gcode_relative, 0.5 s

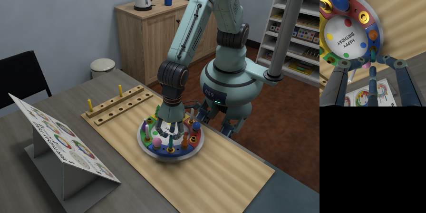R 492 115 133, 0 0 -100, 87 49 0, 22, tips 0 -19 146, 17 10 146, -16 10 146. Base. Camera 934 518 744, -54 -56 -63, -72 69 0

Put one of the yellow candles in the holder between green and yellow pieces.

G91 G1 X25.9 Y-122.7 Z24.9 A0.0 B0.0 C0.0 S22.2
